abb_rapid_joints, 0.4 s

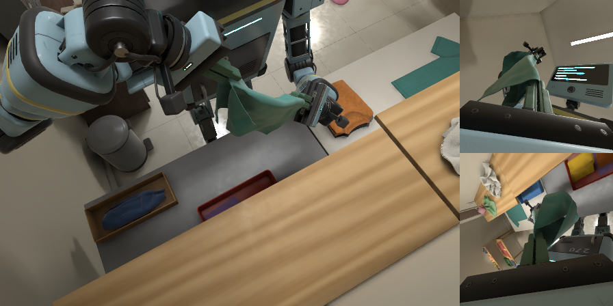R joints 140 47 -76 105 135 -82 87, 333 -109 646, 10 61 -78, -20 -76 -62, 2. L joints 19 7 -18 118 143 -54 -26, 339 52 459, -4 -63 77, -54 67 51, 2. Torso joints 500. Base. Camera 610 -234 1045, -35 13 -93, 47 88 -6
T_ROB_R: MoveAbsJ [139.5,46.8,-76.1,104.8,135.3,-81.5,87.3], vmax, fine, tool0;
T_ROB_R: g_MoveTo 2.0;
T_ROB_L: MoveAbsJ [19.4,6.9,-17.6,117.8,142.8,-54.0,-26.1], vmax, fine, tool0;
T_ROB_L: g_MoveTo 1.9;
Set_torso [500.0];
Set_base [0.0,0.0,0.0];

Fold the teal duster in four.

T_ROB_R: MoveAbsJ [136.7,50.6,-74.5,107.2,136.1,-80.4,82.6], vmax, fine, tool0;
T_ROB_R: g_MoveTo 3.0;
T_ROB_L: MoveAbsJ [21.0,12.6,-19.5,120.8,144.0,-49.1,-12.2], vmax, fine, tool0;
T_ROB_L: g_MoveTo 2.7;
Set_base [0.1,0.0,0.0];
